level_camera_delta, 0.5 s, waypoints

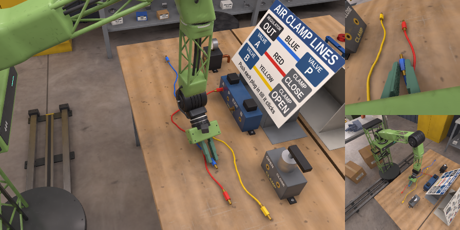R 148 877 594, 33 63 -70, -91 0 -42, 14. Base. Camera 886, 0 73 68, 100 0 0

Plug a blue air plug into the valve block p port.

R503449524500479500486
